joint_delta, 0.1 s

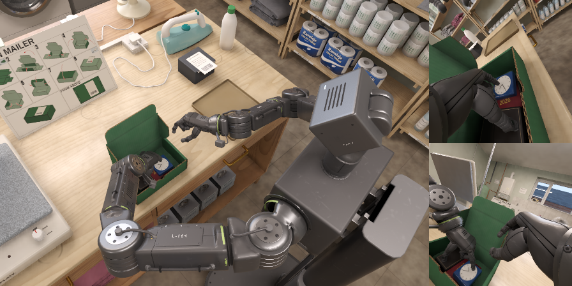R joints 48 28 -67 127 2 -69 82, 484 47 1051, 38 48 -79, 88 9 47, 16, tips 13 19 104, 13 58 105, 5 37 62, -8 33 56, -18 33 50. L joints 80 47 -107 90 117 -33 -52, 519 136 897, 2 -6 -100, -27 96 -7, 57, tips 13 9 103, 13 -86 105, 5 -37 62, -8 -34 55, -18 -33 50. Torso joints 776. Base. Camera 49 502 1945, 31 -47 -83, -76 -65 9

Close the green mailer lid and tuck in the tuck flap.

R547491536446494542480499t500502500i500498500m500500501r500501500l501500500 L495498499495501500495485t499498501i501510502m500500500r500500500l500500500 B500500500
